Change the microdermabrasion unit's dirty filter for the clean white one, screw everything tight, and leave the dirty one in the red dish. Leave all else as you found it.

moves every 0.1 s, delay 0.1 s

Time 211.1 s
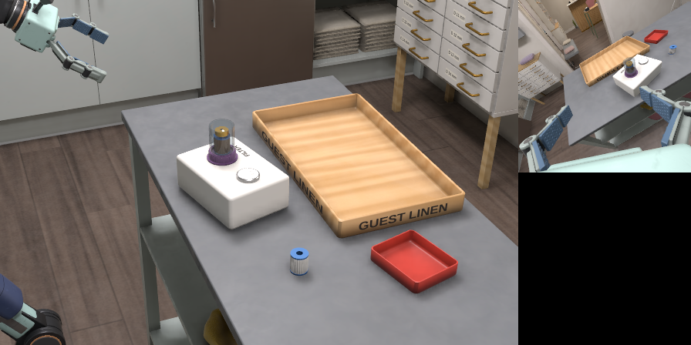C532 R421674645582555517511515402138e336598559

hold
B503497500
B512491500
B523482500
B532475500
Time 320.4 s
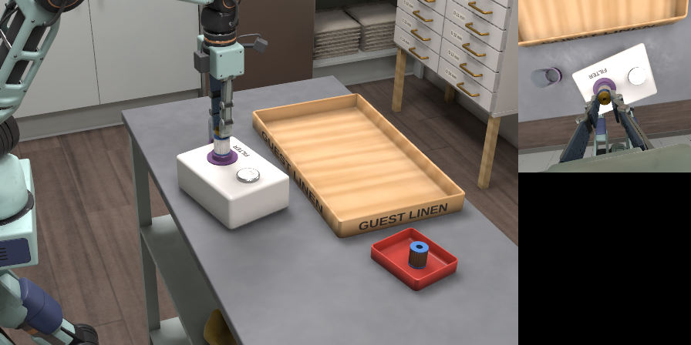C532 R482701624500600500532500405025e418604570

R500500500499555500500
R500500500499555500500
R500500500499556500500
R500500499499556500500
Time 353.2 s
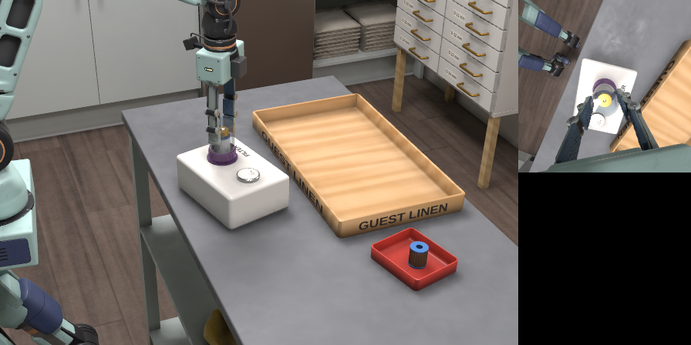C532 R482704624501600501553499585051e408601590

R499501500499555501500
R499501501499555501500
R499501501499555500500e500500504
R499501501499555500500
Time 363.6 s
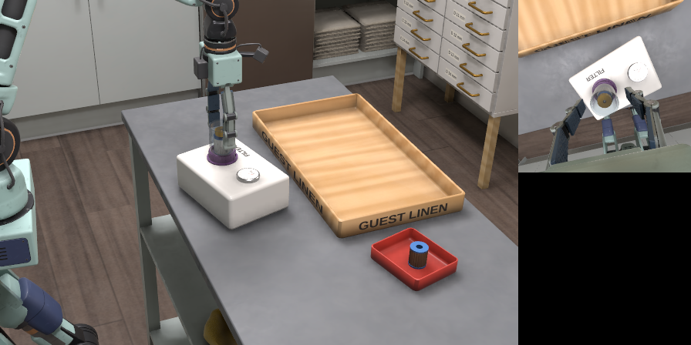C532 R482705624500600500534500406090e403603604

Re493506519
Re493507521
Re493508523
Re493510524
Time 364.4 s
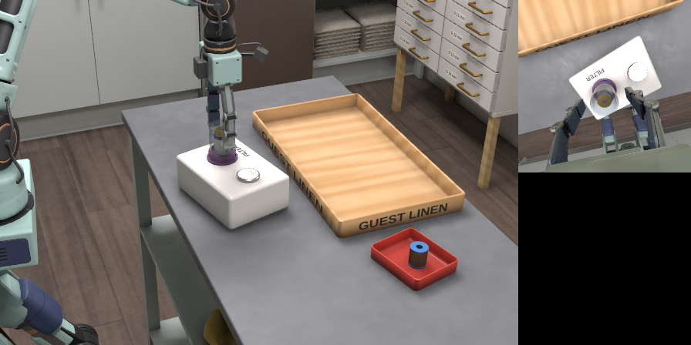C532 R482705623500600500534500406090e398610622

Re496521528
Re497524528
R500500500e498526528
R500497501500500500500e499525525
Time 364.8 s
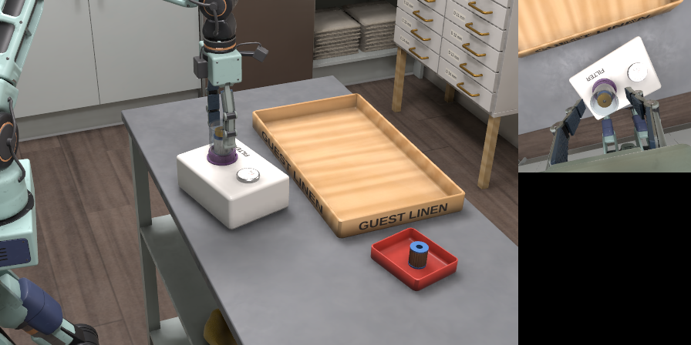C532 R482705623500600500534500406090e397619635

R500484501e498511511
R500471500500500498500e494495498
R499466499503500494500e484485491
R498467499505500490500
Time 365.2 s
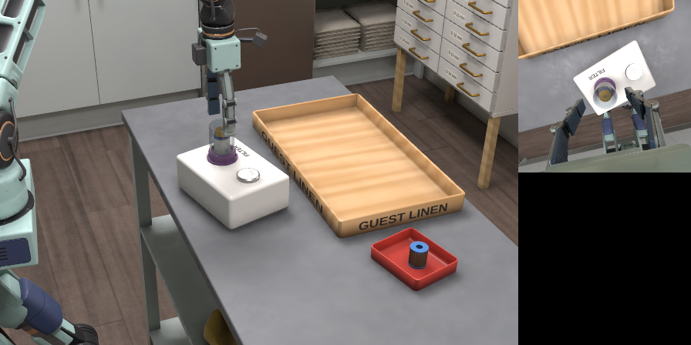C532 R482694624504600502534500406090e393622639

R495469497507500486500
R491473495507500484500
R487477494506500486500
R486482494505500489500
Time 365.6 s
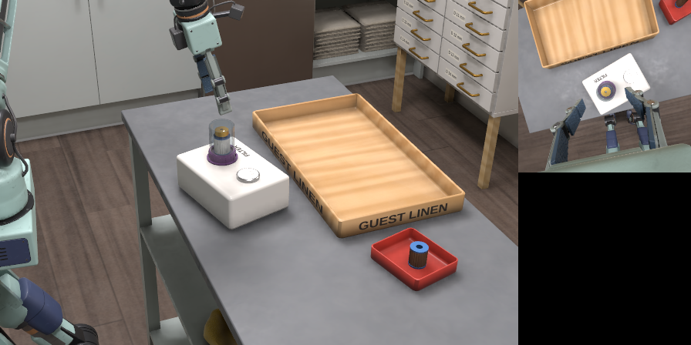C532 R479683622524597511535502406090e379616635

R492491496
hold
hold
hold
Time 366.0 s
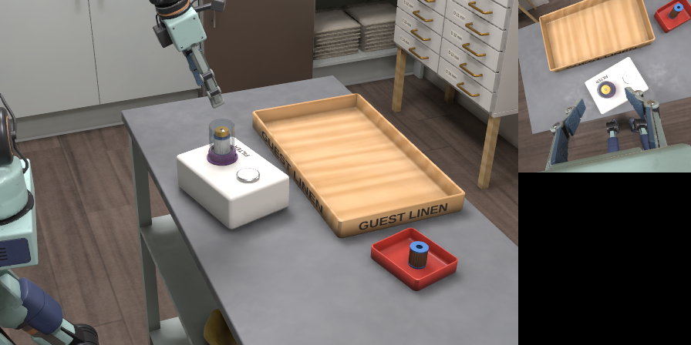C532 R476680621530594514535503406090e369614632

hold
hold
hold
hold
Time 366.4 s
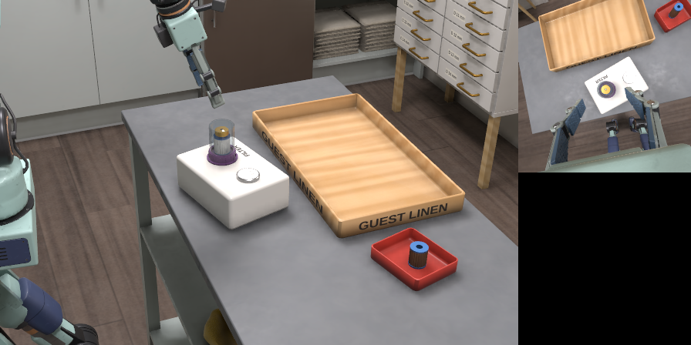C532 R476680621530594514535503406090e370614632

hold
hold
hold
hold
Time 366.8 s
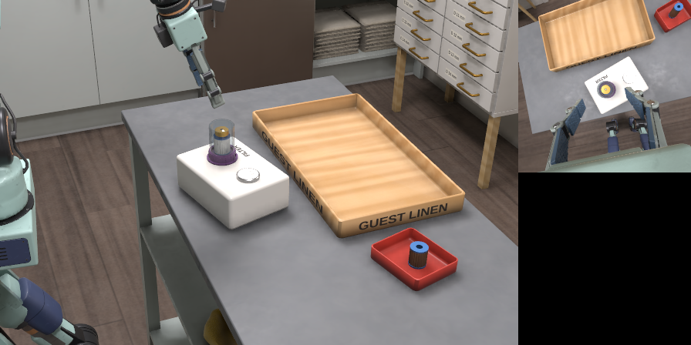C532 R476680621530594514535503406090e370614633

done
